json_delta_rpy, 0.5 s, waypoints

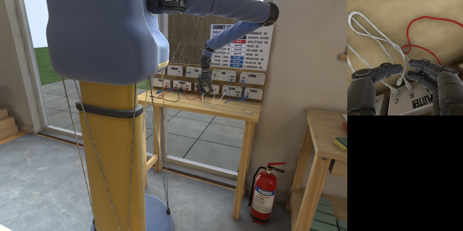R 679 -257 893, 19 1 -98, 50 86 10, 10, tips 0 -17 159, 15 16 160, -15 16 160. Camera -963 -661 1377, 86 34 -37, 38 -93 1

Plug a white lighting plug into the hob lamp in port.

{"arm": {"position": {"x": 0.2, "y": 0.2, "z": -0.8}, "grip": 0.00, "thumb": {"thumb_x": 0.0, "thumb_y": 6.0, "thumb_z": 0.0}, "index": {"index_x": 0.0, "index_y": -5.0, "index_z": 0.0}, "middle": {"middle_x": 0.0, "middle_y": -5.0, "middle_z": 0.0}}}
